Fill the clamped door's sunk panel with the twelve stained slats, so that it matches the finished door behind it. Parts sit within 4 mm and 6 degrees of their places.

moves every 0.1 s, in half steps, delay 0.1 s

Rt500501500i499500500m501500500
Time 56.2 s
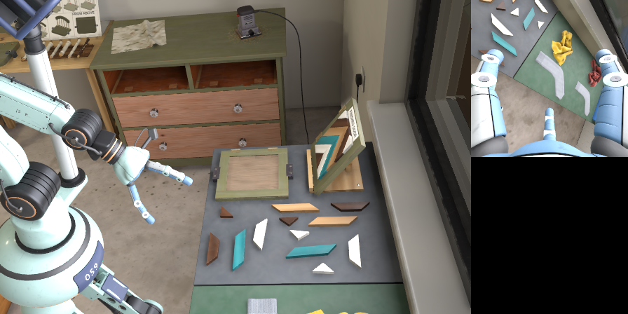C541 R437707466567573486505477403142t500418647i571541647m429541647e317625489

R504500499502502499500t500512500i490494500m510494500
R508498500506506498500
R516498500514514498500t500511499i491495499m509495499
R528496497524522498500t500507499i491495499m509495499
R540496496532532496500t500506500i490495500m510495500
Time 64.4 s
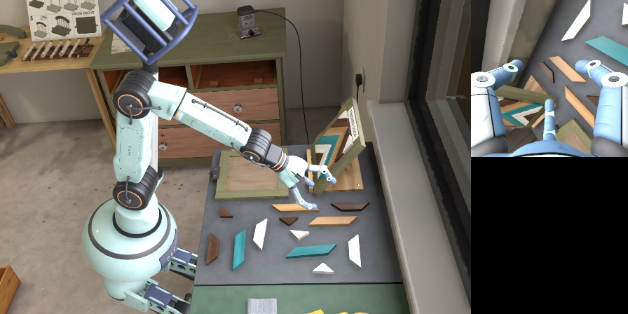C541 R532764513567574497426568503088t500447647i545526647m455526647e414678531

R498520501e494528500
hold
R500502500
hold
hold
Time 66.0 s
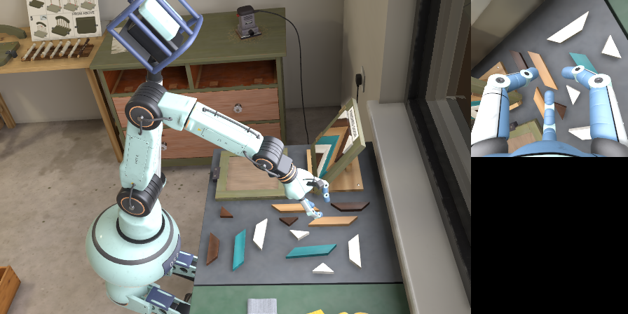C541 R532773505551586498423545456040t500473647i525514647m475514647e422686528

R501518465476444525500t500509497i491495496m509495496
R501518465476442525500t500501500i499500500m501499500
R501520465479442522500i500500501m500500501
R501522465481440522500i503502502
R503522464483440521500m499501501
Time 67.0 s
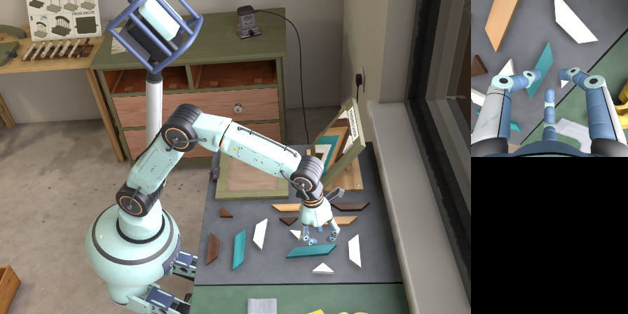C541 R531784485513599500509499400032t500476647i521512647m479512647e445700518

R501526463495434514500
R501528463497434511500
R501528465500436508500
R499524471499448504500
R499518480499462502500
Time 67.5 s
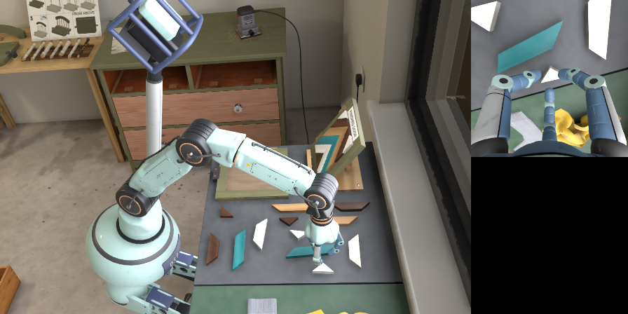C541 R530791475501600500565500424032t500476647i521512647m479512647e453709512

R499512488500476500500
R500506494500488500500
hold
R500500500
hold
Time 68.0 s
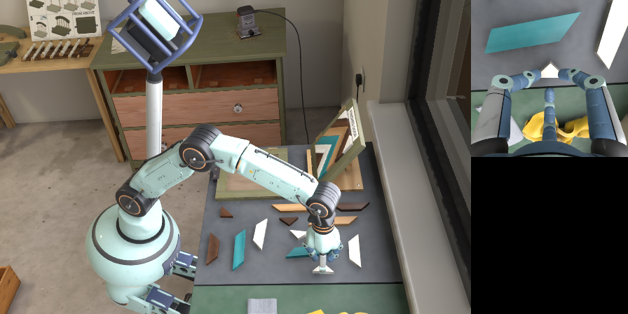C541 R530794472500600500579500439032t500476647i521512647m479512647e455711510

hold
R502508501
R505516503
R505522503499500498500
R502522501
R500518500
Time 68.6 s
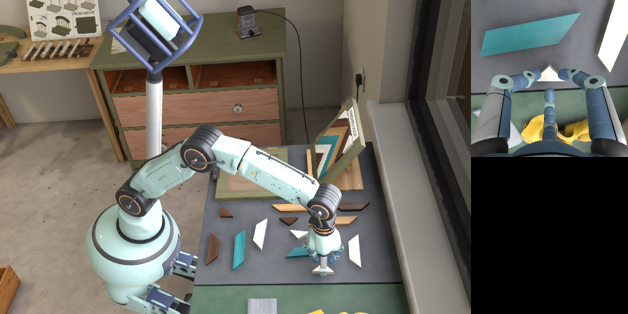C541 R531797472500600500579500439032t500476647i521512647m479512647e455712510

R500514500
hold
hold
hold
Rt500505500i495497500m505497500
hold
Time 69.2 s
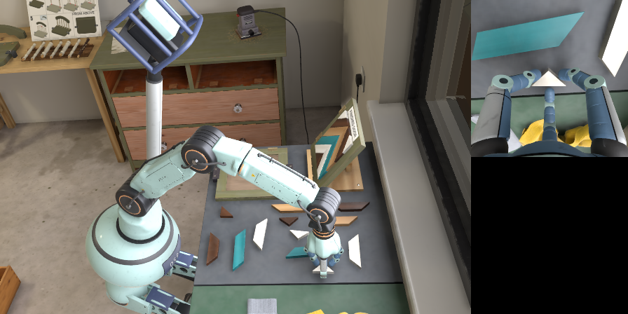C541 R531800472501600500579499439032t500476647i521512647m479512647e456712510

Rt500506500m505497500
Rt500506500i495497500m505497500
Rt500501500i495497500m501499500
Rt500503499i497498499m504497498
Rt500506497i493496496m508495495
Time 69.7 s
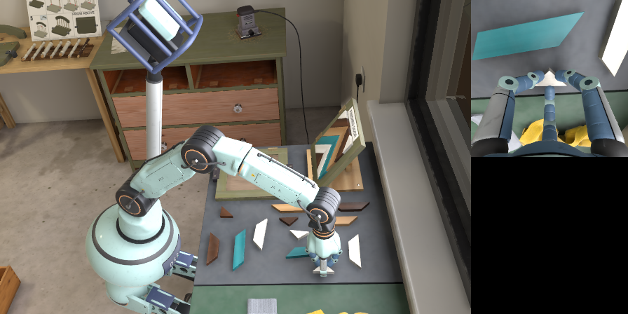C541 R531800472501600500579499439021t500481648i516509648m483510648e456712510

hold
Ri495498497m506496497
Ri495498498m505497498
Rt500503499m506497498
Ri494497497m507496497
R500500500
R500494500
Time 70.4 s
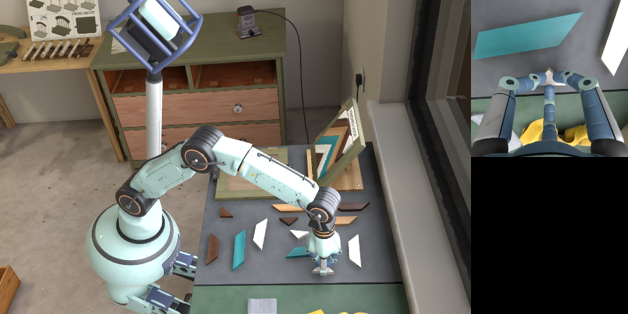C541 R531799472501600500579499439014t500486646i513507646m487507646e456712510

R500480506
R496462516500502500500
R491456536500506500500
R486460557500510500500
R482470583500514500500
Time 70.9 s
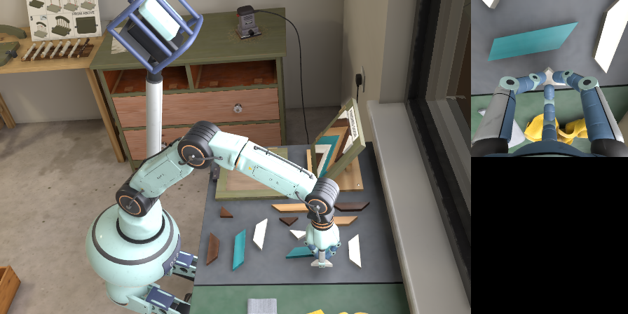C541 R530793476501600500578499437014t500485646i513507646m487507646e453708512

R476482606501516502500
R471490619501518502500
R472496621500520500500
R472498621500520500500
R472498621502520501500
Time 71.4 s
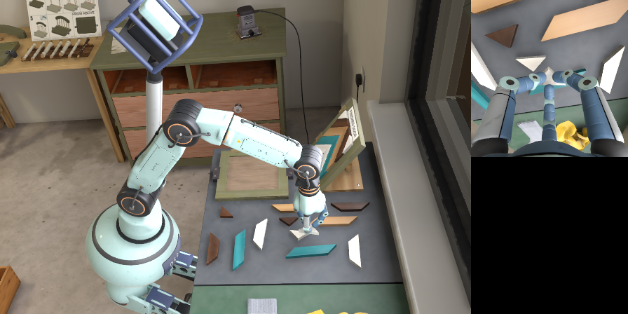C541 R524788504501600499567499425013t500485646i513507646m487507646e443697524

R470500624502522501500
R472500621502522499500
R472500623502520499500
R472500623502520501500
R474498621501520502500
